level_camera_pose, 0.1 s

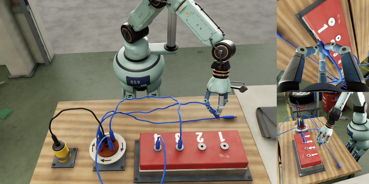R 266 764 655, -7 91 -40, -87 -25 -43, 9, tips 0 -9 144, 13 6 145, -13 5 145. Base. Camera 960, -5 69 72, 100 7 0
R566691414493591460413475457009t500500500i500500500m500500500 B500500500

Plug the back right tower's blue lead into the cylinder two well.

R563688406480588458420460455000t500504498i479495488m521496488
